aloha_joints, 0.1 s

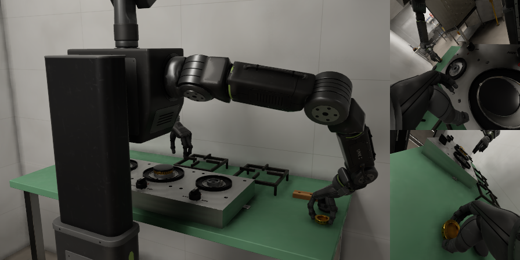R joints 55 85 -104 77 152 -49 -120, 325 -490 16, 0 0 -100, 34 94 0, 40, tips 13 11 105, 20 63 106, 5 64 106, -8 33 55, -18 33 50. L joints 64 42 -84 114 91 -56 -41, 380 37 136, 0 -1 -100, 25 97 0, 53, tips 12 -6 105, 20 -72 105, 6 -72 105, -8 -34 56, -18 -33 50. Torso joints 785. Base. Camera -734 -637 521, 86 47 -22, 48 -88 -1
[1.119, 0.738, -1.470, 1.982, 1.590, -0.986, -0.720, 0.65, 0.012, -0.006, 0.105, 0.020, -0.072, 0.105, 0.006, -0.072, 0.105, -0.008, -0.034, 0.056, -0.018, -0.033, 0.050, 0.965, 1.478, -1.815, 1.338, 2.648, -0.864, -2.088, 0.50, 0.013, 0.011, 0.105, 0.020, 0.063, 0.106, 0.005, 0.064, 0.106, -0.008, 0.033, 0.055, -0.018, 0.033, 0.050, 0.785, 0.000, 0.000, 0.000]

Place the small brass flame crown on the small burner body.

[1.107, 0.920, -1.422, 2.026, 1.599, -0.943, -0.659, 0.66, 0.013, -0.006, 0.104, 0.020, -0.071, 0.105, 0.005, -0.072, 0.105, -0.008, -0.034, 0.056, -0.017, -0.033, 0.050, 0.965, 1.478, -1.815, 1.338, 2.647, -0.863, -2.088, 0.46, 0.013, 0.015, 0.104, 0.020, 0.060, 0.106, 0.005, 0.061, 0.105, -0.008, 0.033, 0.055, -0.018, 0.033, 0.050, 0.785, 0.000, 0.000, 0.000]
